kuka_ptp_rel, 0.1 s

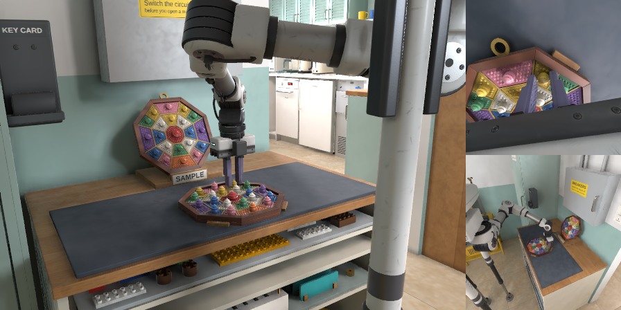R joints -78 102 111 109 85 67 -42, 658 216 41, 0 0 -100, 24 -97 0, 21. Torso joints 646. Base. Camera -309 513 365, 93 -29 -24, -30 -95 -3

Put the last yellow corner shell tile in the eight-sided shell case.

GRIP(30.4)
